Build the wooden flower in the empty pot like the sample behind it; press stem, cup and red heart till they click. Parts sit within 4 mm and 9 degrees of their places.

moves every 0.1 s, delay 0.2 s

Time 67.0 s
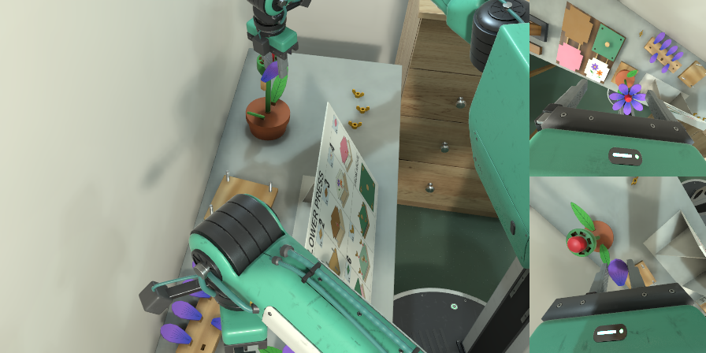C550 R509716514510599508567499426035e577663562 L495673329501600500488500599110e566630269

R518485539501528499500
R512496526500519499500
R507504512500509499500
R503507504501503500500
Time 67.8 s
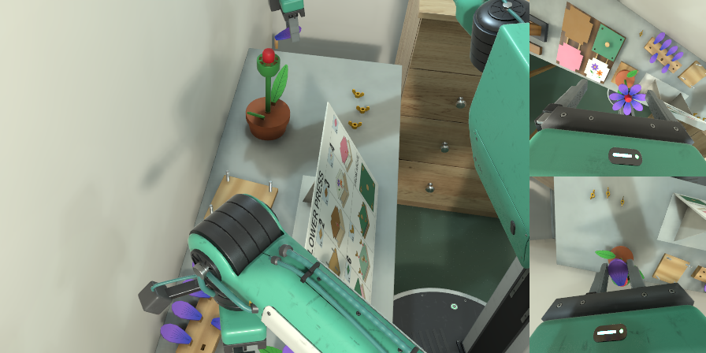C550 R518710535515599502521499402035e598658566 L494673329501600500488500599110e565630269

hold
hold
R501499498
R501498497
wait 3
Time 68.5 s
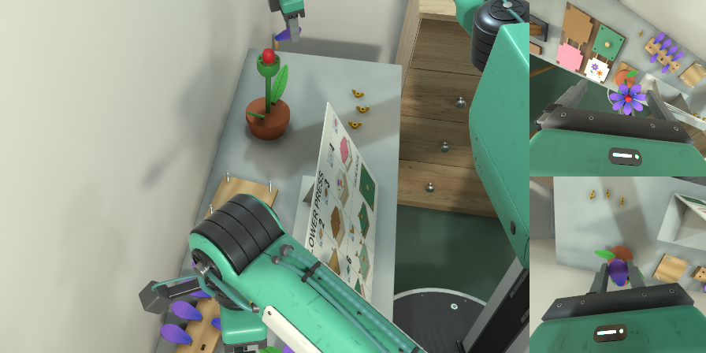C550 R518710534515599502521499402035e597659566 L494673329501600500488500599110e565630269

R503502501499500501500
R504506502
R504515501
R502522499500500501500
R501521499
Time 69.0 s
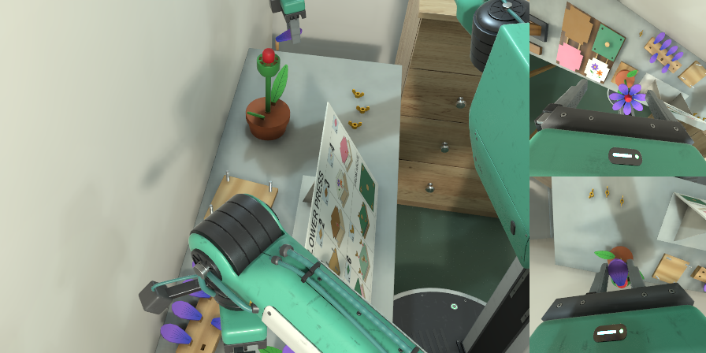C550 R518712535514599501521498402035e599658567 L495673329501600500488500599110e565630269

R501516499
R501512499
R501510499
R501506499
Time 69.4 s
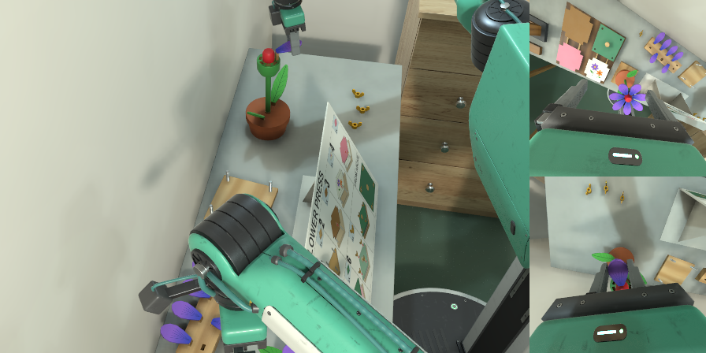C550 R518720535513599501521498402035e599658567 L494673329501600500488500599110e565630269

hold
hold
hold
R502499500500500500510
R502499500500500500508
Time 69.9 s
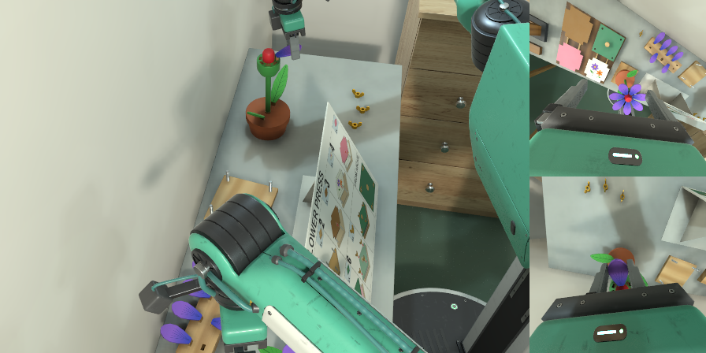C550 R518723535513599501521498402035e599658567 L494673329501600500488500599110e565630269

R501499499
hold
R501495499
R501487499
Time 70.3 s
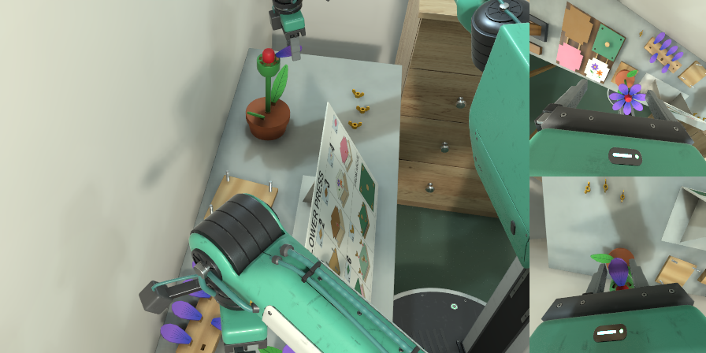C550 R518723535513599501521498402043e599658567 L495673329501600500488500599110e565630269

R501481495500498500500
R499483485500493500500
R497489471501485499500
R492497455501475499500
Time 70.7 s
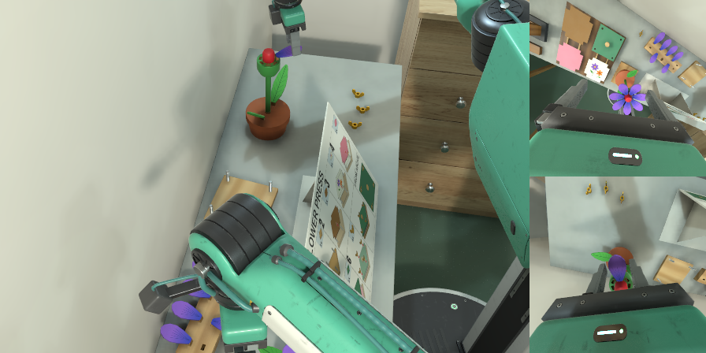C550 R518718534513599501523498403043e599658567 L495673329501600500488500599110e565630269

R488505442501467499500e454510491
R484512436501463499500e444511486
R481516435501462499500e439510480
R477520437501462500500e438514474
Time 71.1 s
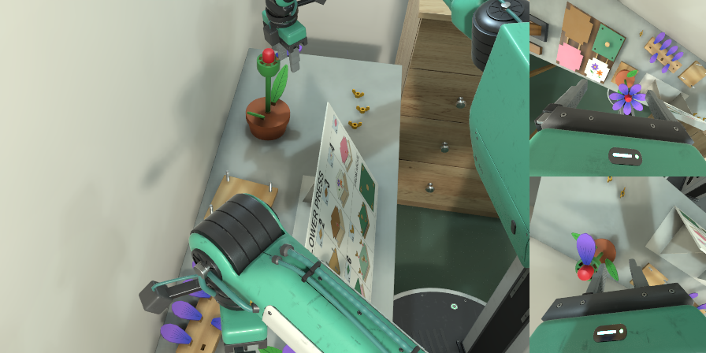C550 R514718514513599508558499419043e587661564 L494673329501600500488500599110e565630269

R475523438500462500503e439516469
R474526439500462500500e441517464
R472526441500462500500e445516462
R471526441500463500500
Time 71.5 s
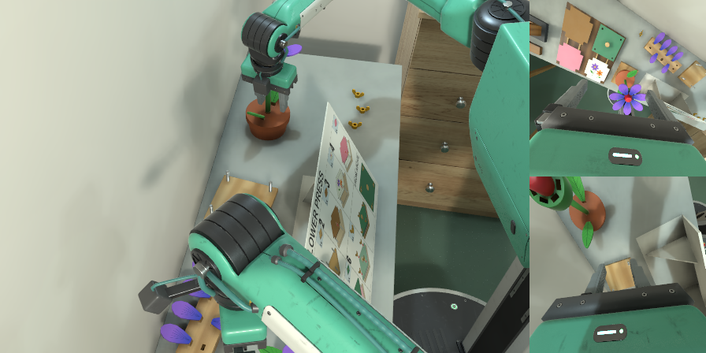C550 R504727488507599515592499461046e562666554 L494673329501600500488500599110e565630269

R471527442501463500500
R470527442501463501500
R470528441500463501500
R470528441500462501500
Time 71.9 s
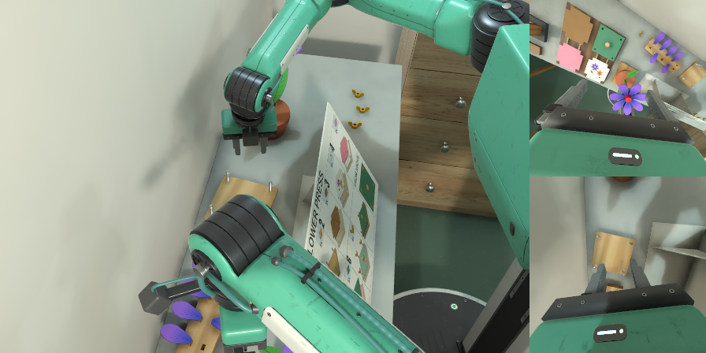C550 R492739464499598518599498515046e540673537 L494673329501600500488500599110e566630269

R470528441500462501500
R470528441500462501500
R471528442499463501500
R473528445499466501500e482511449
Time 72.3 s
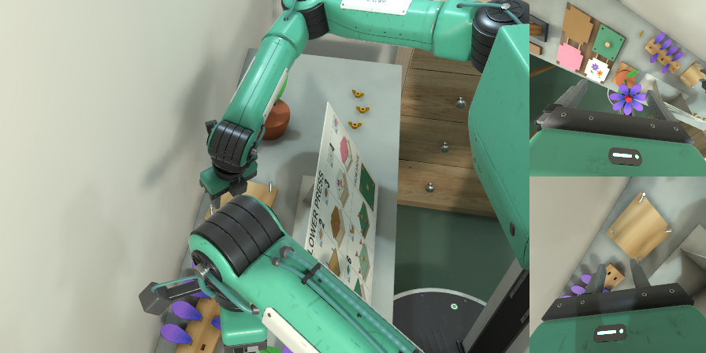C550 R479751438489598515577498564046e525679516 L494673328501600500488500599110e566630269

R478528453500471502500e487510455
R484524466500479502500
R490519481499487501500
R495512492499493500500
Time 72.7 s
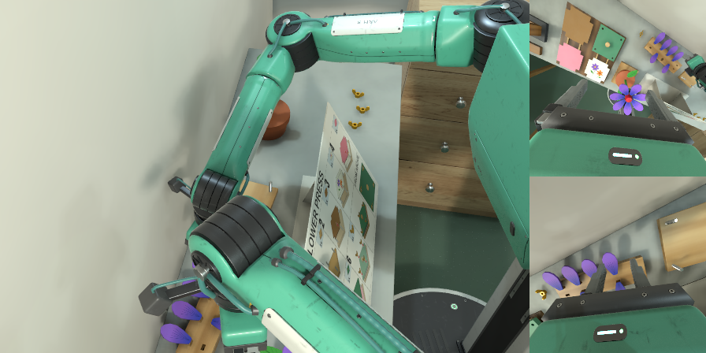C550 R469763416482598509540499592046e517684496 L494673328501600500488500599110e566630269

R499508499
hold
hold
R501499501
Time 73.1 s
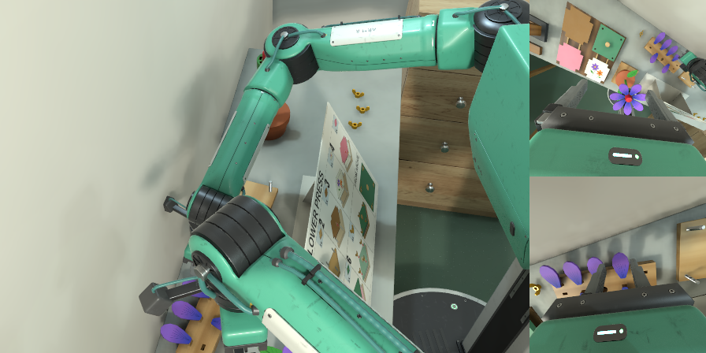C550 R467768413482598507531499595046e516687490 L495673328501600500488500599110e566630269

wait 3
R501499502
hold
R501500502
hold
R501499501
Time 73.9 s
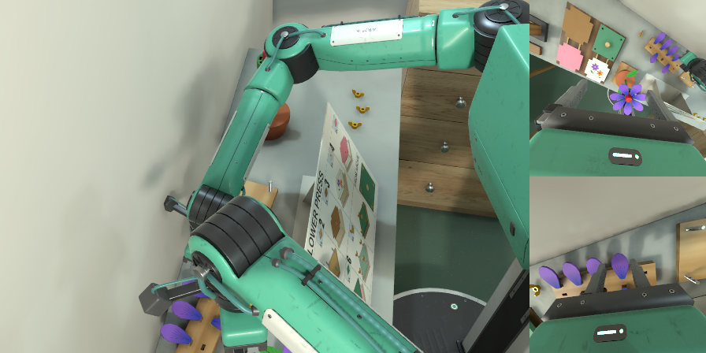C550 R467768413482598507532499595046e517687490 L495673328501600500488500599110e566630269

hold
R501503501
R500510503499500501500
R500515503
R500515503
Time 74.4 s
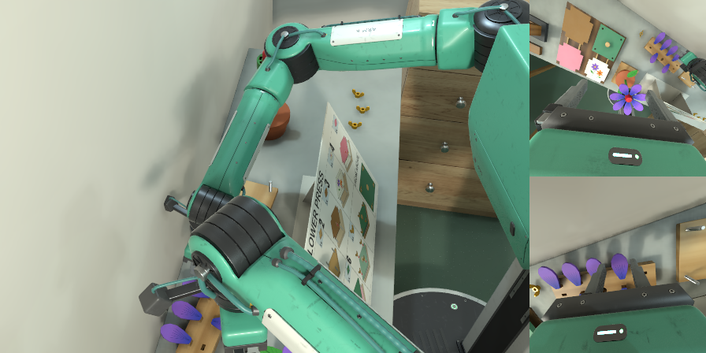C550 R467769413482598507532499595046e517687490 L495673328501600500488500599110e566630269

R501512501
R501508501
R501503501
hold
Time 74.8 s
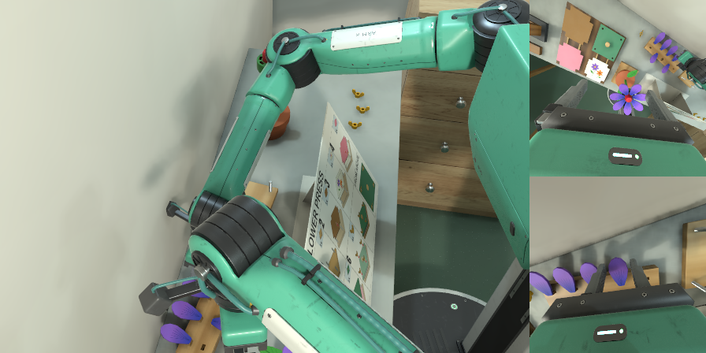C550 R466774414481598506532500595046e518690490 L495673328501600500488500599110e566630269

R501499501500500500460
R501499500500500500460
R501499500500500500460
R501499500500500500490
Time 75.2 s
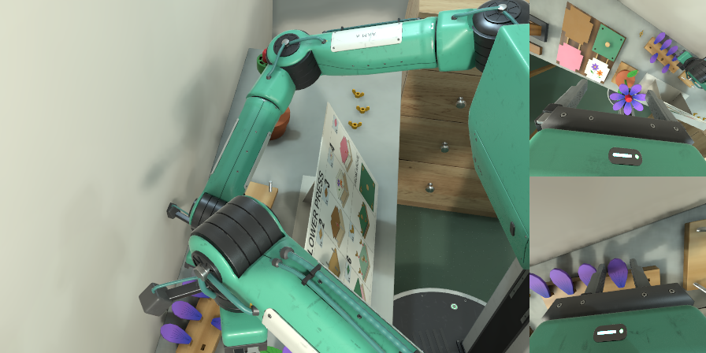C550 R466776414481598506532500595042e518691490 L495673328501600500488500599110e566630269

R501499500500500500490
R501499500500500500490
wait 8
R501492500
R501484500
R501476501
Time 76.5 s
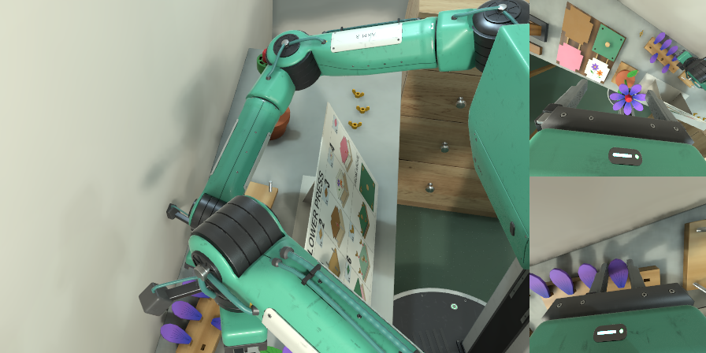C550 R466776414481598507531500595035e518691489 L495673328501600500488500599110e566630269

R502472505499502501500
R506468519500507501500
R512466535500512500500
R517466549500518500500
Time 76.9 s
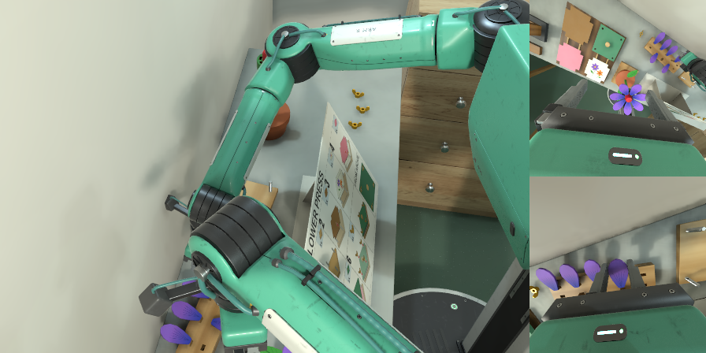C550 R466769414481598506532500595035e517687492 L495673328501600500488500599110e566630269

R520466557500521500500
R522467562501523499500
R522468563501524499500
R523469562501524500500
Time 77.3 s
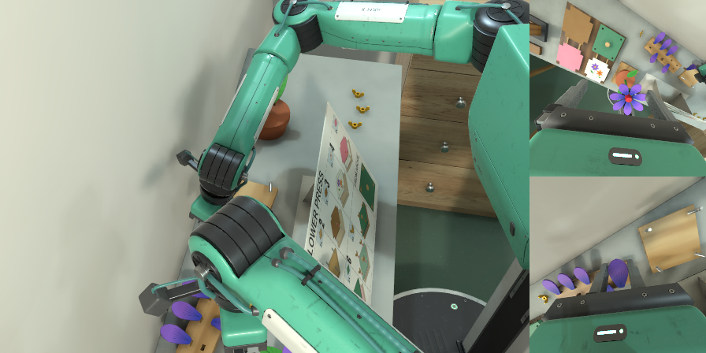C550 R471755429481598510550501587035e522679510 L495673328501600500488500599110e566630269

R523469562501524500500
R523468562501524500500
R523468562501524499500
R523469562501524499500
